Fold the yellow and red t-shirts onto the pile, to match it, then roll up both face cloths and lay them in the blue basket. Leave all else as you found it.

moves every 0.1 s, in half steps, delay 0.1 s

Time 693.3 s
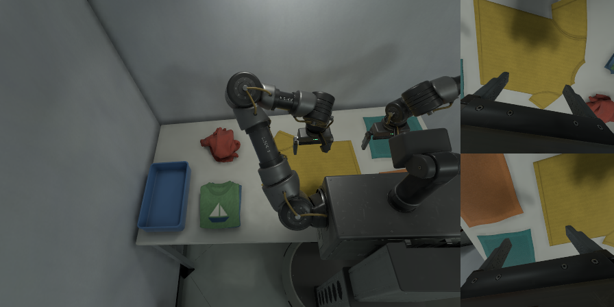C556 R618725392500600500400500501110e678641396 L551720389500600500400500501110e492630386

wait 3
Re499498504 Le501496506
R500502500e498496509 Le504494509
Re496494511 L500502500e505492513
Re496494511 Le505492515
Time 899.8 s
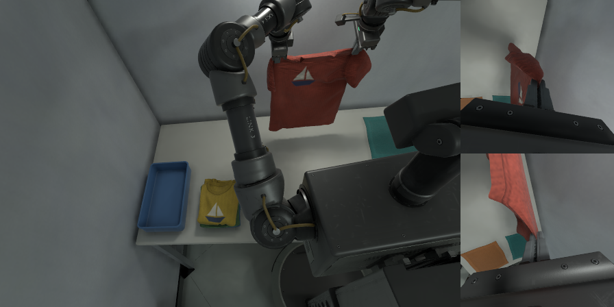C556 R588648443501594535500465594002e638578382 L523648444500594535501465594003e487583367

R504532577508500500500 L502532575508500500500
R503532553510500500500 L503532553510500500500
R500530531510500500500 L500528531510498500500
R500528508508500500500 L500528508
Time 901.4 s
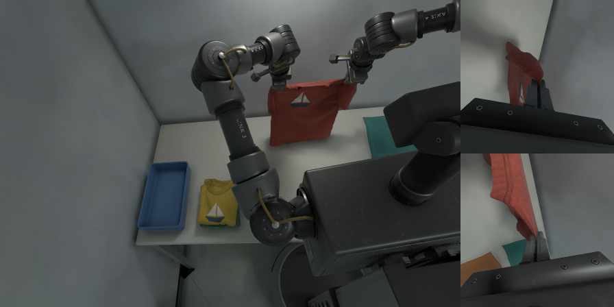C556 R589681439500592539501461592002e641592393 L523680439501592539501461592003e478598375

R499556439496500499500e497520513 L500556441496500501500
R500556443496500501500e493520514 L498556443496500501500
R500558443496500501500 L500558441494500501500
R500556443496500501500 L498556441
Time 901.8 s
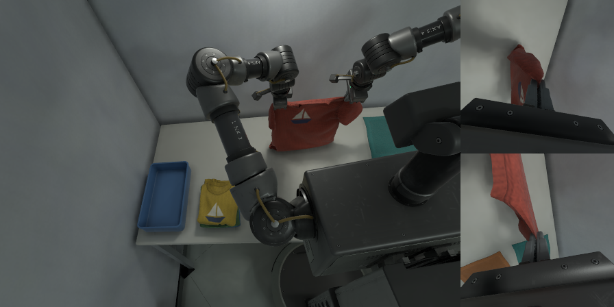C556 R589692427500593536501464593002e641596396 L523692427501593537501463593003e473602375

R498558441496500499500 L498556441496498501500
R498558441496500499500 L498558441
R500556443496500499500 L498556443496500499500
R501556445 L499556445e500528510
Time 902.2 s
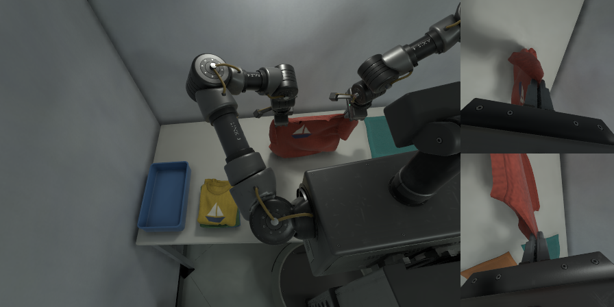C556 R588703415500594534501466594002e637601399 L522703416500594535500465594003e471608377

R501556445496500499500 L501556445496500501500
R500556443 L500556443496500501500
R500554443496500501500e462536512 L500556443494500501500
R498556443496500501500e455538511 L499556445
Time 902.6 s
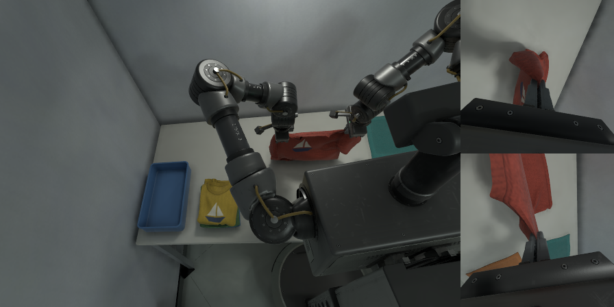C556 R588713406501595532501468595002e630608402 L522713406500595533501467595003e471614380

R499554445494500499500 L499554445496500499500
R499554447 L499552445496500499500
R501554447496498499500 L499554445494500499500
R501554445496498501500 L499552447
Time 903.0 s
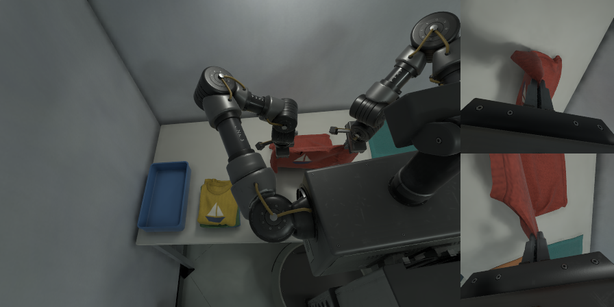C556 R588725393500596529501471596002e621616404 L522725394501596529501471596003e473622383

R499552445494500501500 L499552447496500501500
R499552445 L499552447496500501500e524544515
R499550449496500499500 L499552447496500501500
R499550449496500499500 L499550447496500501500
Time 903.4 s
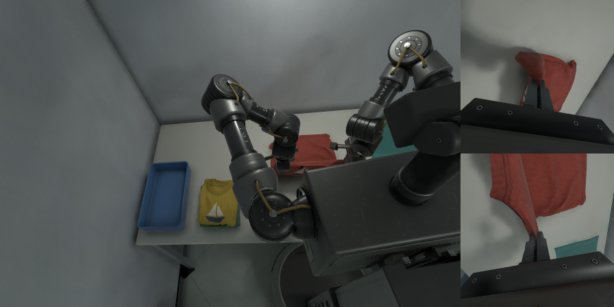C556 R588736383500596527501473596002e612628405 L522736384500596527501473596003e476631386

R500548451496500499500 L500548451496500501500
R501532467 L500530469
R501514485 L499514486498500500500
hold
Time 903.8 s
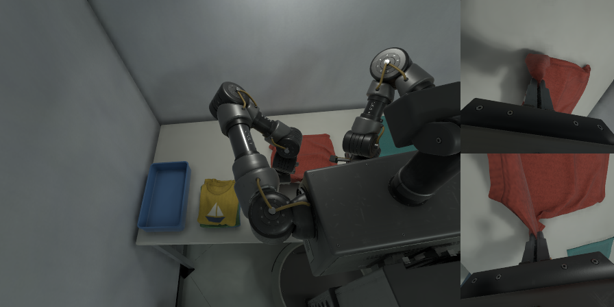C556 R588744375500597524501476597002e603639404 L522743376500597525501475597003e480641388

hold
hold
hold
hold
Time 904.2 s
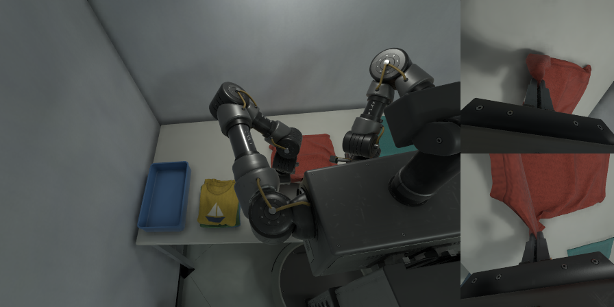C556 R588744375500597524501476597002e603639404 L522744376500597524501476597003e480641388

R502500502 L502498502
R505500503
L502500502
R502500500
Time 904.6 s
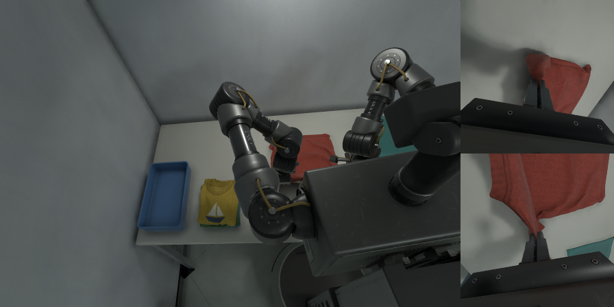C556 R588744375500597524501476597002e604639404 L522743376500597524501476597003e481641388

hold
hold
hold
hold
hold
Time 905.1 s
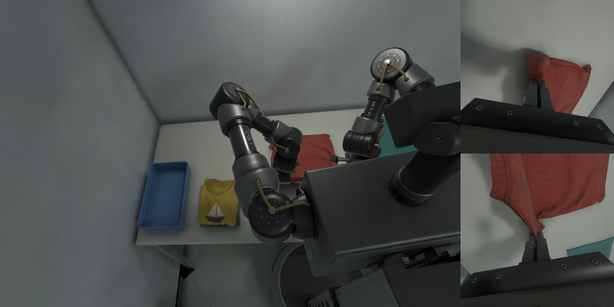C556 R588744375500597524501476597002e604639404 L522744376500597524501476597003e481641388

hold
hold
R498504488498500500500 L512504489
R493510477e471508490 L526510476498500500500
R493514469496500501500 L532514469
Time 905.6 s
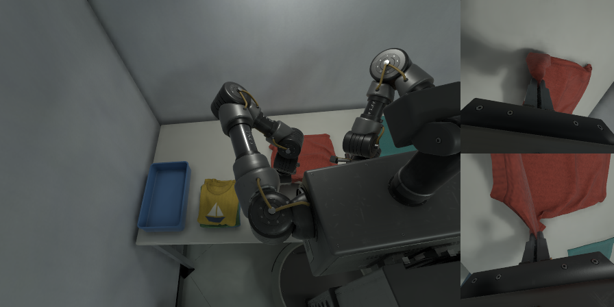C556 R588744374500597524501476597002e604639404 L524744375500597524501476597003e482641388

R493516469 L532516469496500501500
R493518469496500501500e485536495 L530518469
R490520471e487546495 L527522472496500499500
R490522471498500500500e487548497 L524522470
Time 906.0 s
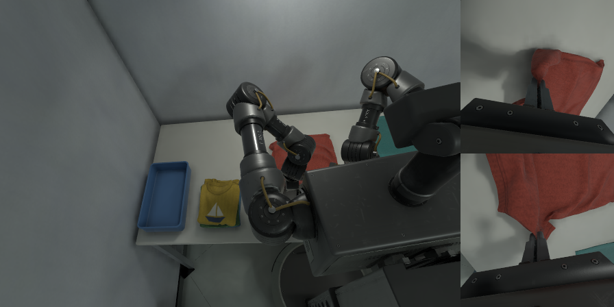C556 R587748368500598522501478598002e598644402 L530747369500597522501478597003e493645391

R492522471498500500500 L525524472
R491526469496500501500 L522526469498500500500
R489528470 L522528469496500501500
R489532470496500499500 L520532469496500501500
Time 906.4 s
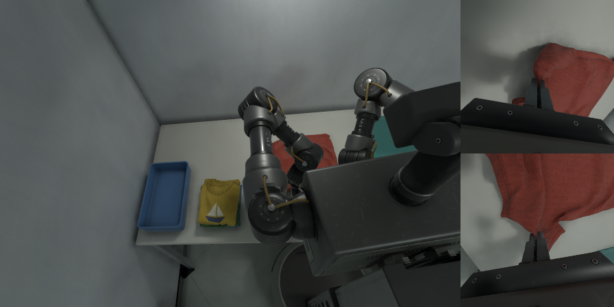C556 R585752362500598520501480598002e594652400 L534752363500598521501479598003e502651391

R489534470 L520536471496500501500
R492534473496500501500 L515536472496500499500
R495534475496500501500 L509532476
R498532480 L497530478
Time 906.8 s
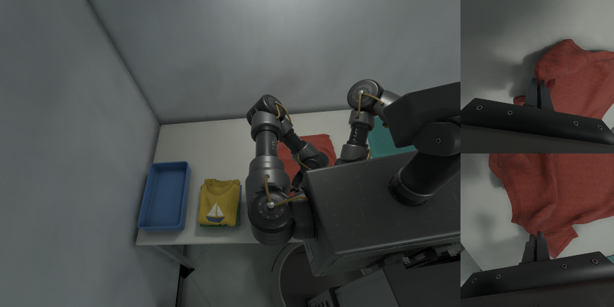C556 R583759357500598518501482598002e591660397 L538759357500598518501482598003e508660390

R500528482 L488528482498500500500
R503522485 L477524487
R506518489 L469518490e450538488
R507512492 L468512492
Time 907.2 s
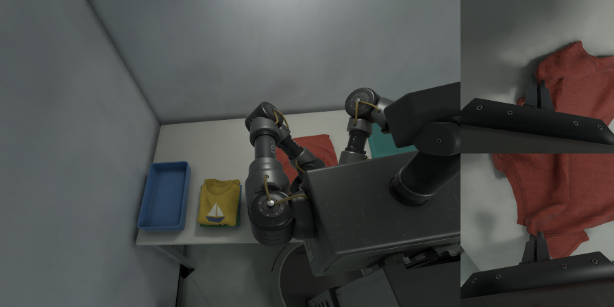C556 R583765353500599517501483598002e590667395 L535765354500599517501483599003e506666389

R507506494 L470506494
R509502496 L472502496
R511502496 L472502496
R512502498 L469502498
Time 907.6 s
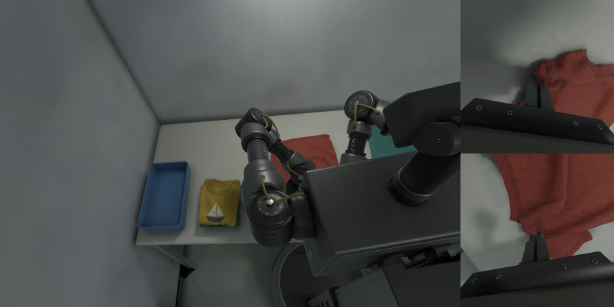C556 R585766352500599517501483598002e590669394 L529766353500599517501483599003e497671387

R510502498 L467502499
R510500498 L467502499
R512500498 L469500498e450508486
L480500500e463508487
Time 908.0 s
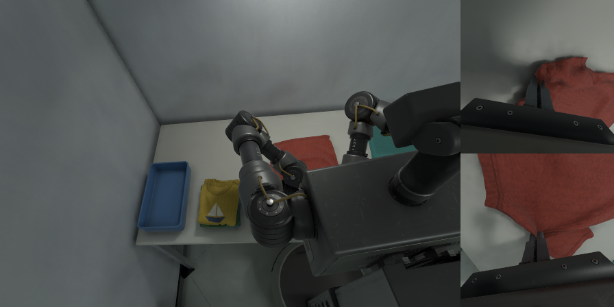C556 R587766352500599517501483598002e591670394 L524766353500599517501483599003e489671386

Le482506494
hold
hold
hold
hold
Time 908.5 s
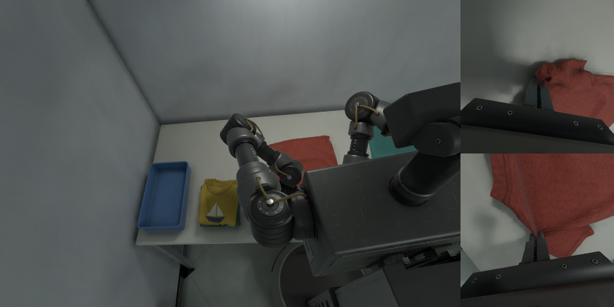C556 R588766352500599517501483599002e591670394 L521766353500599517501483599003e484672384

hold
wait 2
R502484512 L501482512500502500500
R503468526498500498500 L501466524498504500500
R502456536 L501456535498506502500
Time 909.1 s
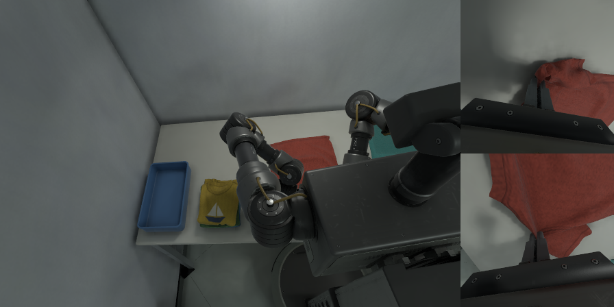C556 R588764353500598517501483598002e591669395 L521764354501599517502483598003e484671385

R502454538496500501500 L502456536496506503500
R502454538496500501500 L502452540498506502500
R502452540 L500450541498506500500
R501448543498500498500 L501448543498506500500
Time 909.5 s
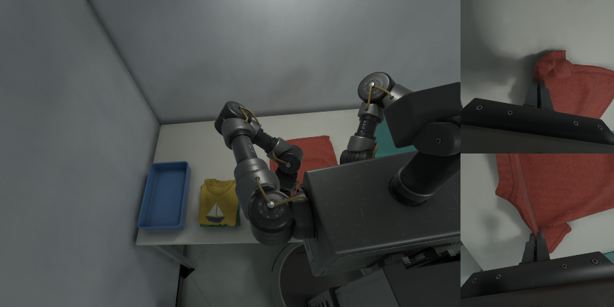C556 R588755361500599515501485599002e600658401 L522755362500599516506484599003e481660387

R501448545e547430521 L501448543498506500500
R502446549e549426518 L500444549500508502500
R502444551502500500500 L501442551502508502500
R504438556504500501500 L502438557504508501500
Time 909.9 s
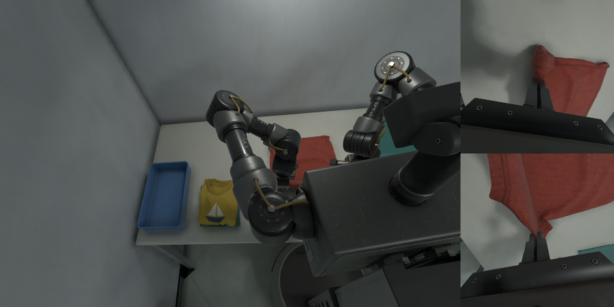C556 R588745370500599514501486599002e609644405 L522744371500599515511485598003e476647387

R502436559506500501500 L502438559504508501500
R501432563 L499432564505508503500
R501432563506500499500 L499432564507508503500e487428486
R501430565 L501430565507508503500
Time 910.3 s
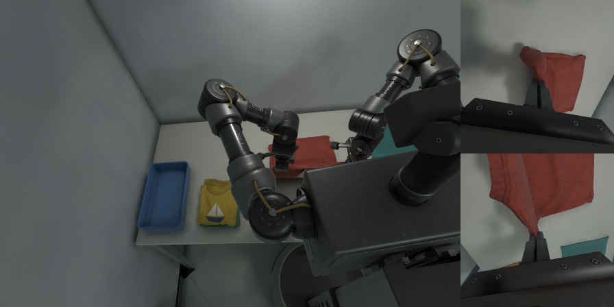C556 R588733380500598518501482598002e619630407 L522733381500598517516483597003e472634385

R501430565506500499500 L501430565504508501500
R502428567 L500428567504508501500
R500430567506500499500e545436482 L500430567504508501500
R500432567506500501500e543442481 L499432566507508503500
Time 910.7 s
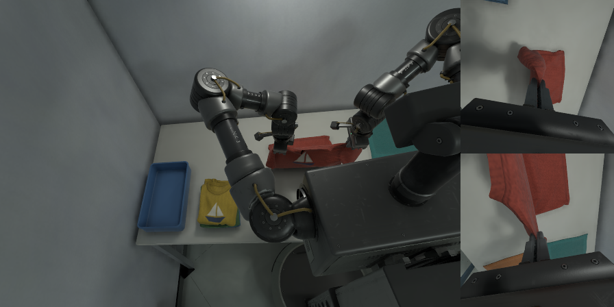C556 R589718395500598521501479598002e630616405 L522718396500598521522479595003e469621381

R501432563506500501500e537448480 L501432565507508503500
R503432563504500499500e535454480 L501432563507508503500
R503434561504500499500 L503434561505508503500
R501432561506500499500 L501432561505508503500
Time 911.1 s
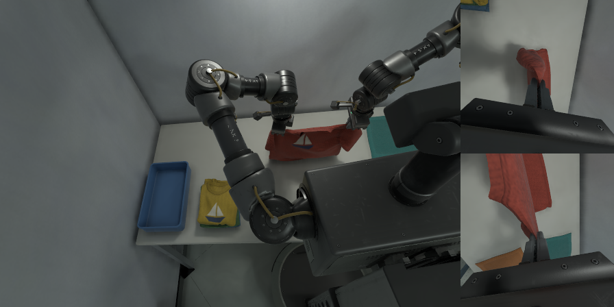C556 R589704408500597524501476597002e638605401 L522704409500597525528476593003e469612378

R501432561506500499500 L501432561505508503500
R501432561506500499500 L498432560507508503500
R503432561506500501500 L500432559507508503500e516462487
R502432559506500501500 L500432559507508503500e518462488
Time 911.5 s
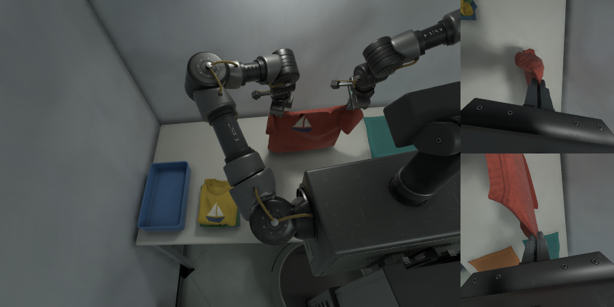C556 R589691420501596528501472596002e643598397 L522691421500596528533473590003e470605376

R502434559506500501500 L502434559505508503500e523466491
R502438557506500499500 L502436559505508503500e523472493
R500440557506500499500 L500440559507508503500e525476495
R499444555506500499500 L499446555507508503500e524480497
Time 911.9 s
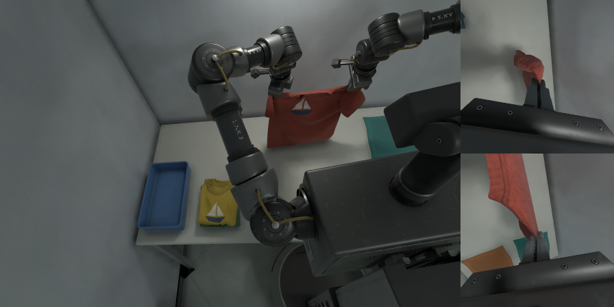C556 R589678432500595531501469595002e644593394 L523678432500595532539471587003e475599374

R501448555506500499500 L499448553507508503500e526482499
R501454553506500501500 L501452553507506503500e529484500
R501456553508500500500 L501456551507506503500e531486502
R502460549508500500500 L500460549507506503500
